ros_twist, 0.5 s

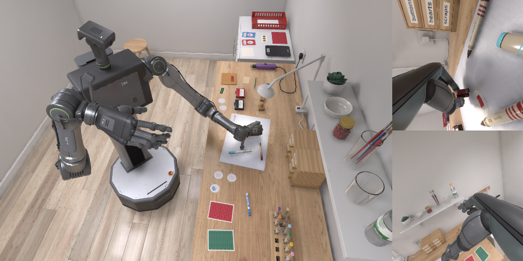R 706 -61 1537, 2 83 -56, 100 3 9, 114, tips 18 -13 147, 25 124 148, 5 125 149, -15 125 145, -33 123 122. L 539 665 786, -62 45 -64, -59 -81 0, 1, tips 18 -41 148, 19 -66 149, 7 -52 85, -12 -48 76, -25 -47 68. Camera 1207 -250 2102, -53 36 -77, 61 79 -5

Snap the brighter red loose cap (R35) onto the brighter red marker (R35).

right_twist: {linear: {x: 0.000, y: 0.000, z: 0.000}, angular: {x: 0.00, y: 0.00, z: 0.00}}
right_gripper: {position: 0.114}
right_thumb: {thumb_x: 0.000, thumb_y: 0.000, thumb_z: 0.000}
right_index: {index_x: 0.000, index_y: 0.000, index_z: 0.000}
right_middle: {middle_x: 0.000, middle_y: 0.000, middle_z: 0.000}
right_ring: {ring_x: 0.000, ring_y: 0.000, ring_z: 0.000}
right_little: {little_x: 0.000, little_y: 0.000, little_z: 0.000}
left_twist: {linear: {x: -0.018, y: 0.002, z: 0.062}, angular: {x: -0.13, y: -0.14, z: -0.02}}
left_gripper: {position: 0.000}
left_thumb: {thumb_x: 0.000, thumb_y: -0.002, thumb_z: -0.001}
left_index: {index_x: 0.002, index_y: 0.001, index_z: 0.001}
left_middle: {middle_x: 0.000, middle_y: 0.000, middle_z: -0.011}
left_ring: {ring_x: 0.000, ring_y: -0.002, ring_z: -0.007}
left_little: {little_x: 0.000, little_y: -0.001, little_z: -0.009}
